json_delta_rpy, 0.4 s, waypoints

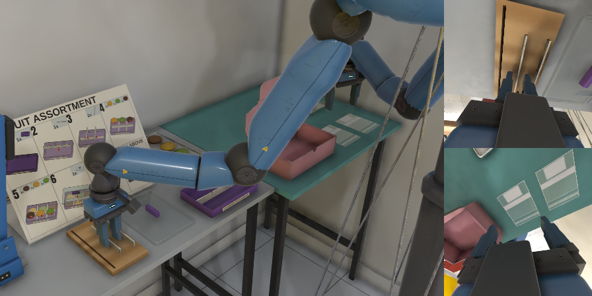R 578 -239 127, 0 0 -100, 0 -100 0, 94. L 338 637 38, 0 0 -100, 32 -95 0, 24. Base. Camera -625 843 849, 77 -40 -50, -45 -89 3

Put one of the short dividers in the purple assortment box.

{"right": {"position": {"x": 0.1, "y": -0.1, "z": -0.1}}, "left": {"position": {"x": -0.5, "y": -0.1, "z": -9.4}, "rotation": {"roll": 0.4, "pitch": -0.1, "yaw": 0.5}}, "base": {"forward": -0.1, "left": -0.1, "turn_left": 0.0}}
